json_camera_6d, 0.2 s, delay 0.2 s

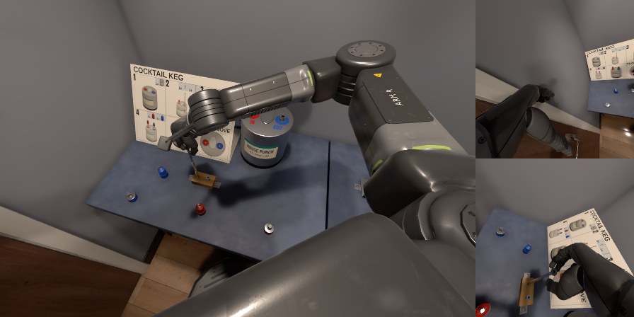R -144 -29 590, 0 58 82, -73 -56 40, 22, tips 15 29 123, 23 66 125, 6 66 124, -10 40 65, -22 39 59. L -464 -63 101, 0 58 81, 40 75 -53, 96, tips 15 12 123, 21 -106 124, 4 -106 125, -13 -107 122, -28 -104 102. Base. Head -23 54. Camera 658, 0 -58 -81
{"right": {"position": [-0.144, -0.029, 0.590], "rotation": [-0.685, 0.593, -0.422, -0.728, -0.559, 0.397], "gripper": 0.022, "thumb": [0.015, 0.029, 0.123], "index": [0.023, 0.066, 0.125], "middle": [0.006, 0.066, 0.124], "ring": [-0.010, 0.040, 0.065], "little": [-0.022, 0.039, 0.059]}, "left": {"position": [-0.464, -0.063, 0.101], "rotation": [0.918, -0.321, 0.234, 0.397, 0.746, -0.534], "gripper": 0.096, "thumb": [0.015, 0.012, 0.123], "index": [0.021, -0.106, 0.124], "middle": [0.004, -0.106, 0.125], "ring": [-0.013, -0.107, 0.122], "little": [-0.028, -0.104, 0.102]}, "base": [0.000, 0.000, 0.000], "head": [-0.408, 0.950]}

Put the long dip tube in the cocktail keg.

{"right": {"position": [-0.145, -0.029, 0.590], "rotation": [-0.685, 0.593, -0.423, -0.728, -0.559, 0.397], "gripper": 0.018, "thumb": [0.015, 0.032, 0.125], "index": [0.024, 0.064, 0.125], "middle": [0.006, 0.064, 0.125], "ring": [-0.009, 0.040, 0.066], "little": [-0.021, 0.039, 0.059]}, "left": {"position": [-0.464, -0.063, 0.101], "rotation": [0.918, -0.321, 0.233, 0.397, 0.747, -0.533], "gripper": 0.096, "thumb": [0.015, 0.012, 0.123], "index": [0.021, -0.106, 0.124], "middle": [0.004, -0.106, 0.125], "ring": [-0.013, -0.107, 0.122], "little": [-0.028, -0.104, 0.102]}, "base": [0.000, 0.000, 0.000], "head": [-0.408, 0.950]}
